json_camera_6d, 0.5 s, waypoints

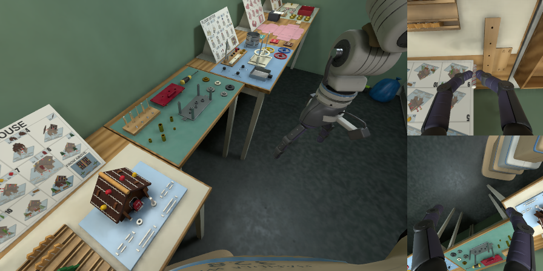R 246 26 456, 0 66 75, -93 28 -24, 123, tips 0 -70 146, 0 70 147. L -624 327 444, -23 53 82, -51 65 -56, 3, tips 0 9 147, 0 -11 147. Base. Camera 673, 0 -66 -76
{"right": {"position": [0.246, 0.026, 0.456], "rotation": [0.366, 0.703, -0.610, -0.931, 0.276, -0.240], "gripper": 0.123, "thumb": [0.000, -0.070, 0.146], "index": [0.000, 0.070, 0.147]}, "left": {"position": [-0.624, 0.327, 0.444], "rotation": [0.830, 0.544, -0.123, -0.509, 0.649, -0.565], "gripper": 0.003, "thumb": [0.000, 0.009, 0.147], "index": [0.000, -0.011, 0.147]}, "base": [0.000, 0.000, 0.000]}

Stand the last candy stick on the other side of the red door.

{"right": {"position": [0.246, 0.026, 0.456], "rotation": [0.366, 0.704, -0.609, -0.931, 0.277, -0.240], "gripper": 0.123, "thumb": [0.000, -0.070, 0.146], "index": [0.000, 0.070, 0.147]}, "left": {"position": [-0.442, 0.273, 0.450], "rotation": [0.835, 0.534, -0.134, -0.507, 0.651, -0.565], "gripper": 0.000, "thumb": [0.000, 0.001, 0.144], "index": [0.000, 0.000, 0.143]}, "base": [0.000, 0.000, 0.000]}
